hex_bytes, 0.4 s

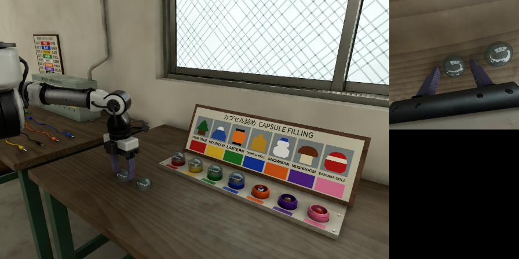R -218 393 710, 0 100 0, 80 0 -60, 62. Base. Camera 416, 1 33 94, 100 -2 0

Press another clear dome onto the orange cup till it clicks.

8048008468008008009FE800800800
